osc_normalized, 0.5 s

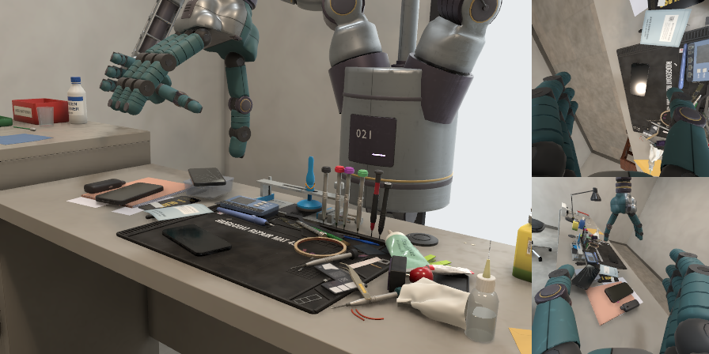R 643 -381 237, 49 87 -7, 82 -42 39, 202, tips 0 -119 232, 37 116 235, 0 116 235, -37 116 235. L 892 30 213, 40 -10 -91, -89 22 -41, 202, tips 0 120 232, 37 -117 234, 0 -117 235, -37 -117 235. Camera 1513 738 333, -74 -63 -23, -65 76 2

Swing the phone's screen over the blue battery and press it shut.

done
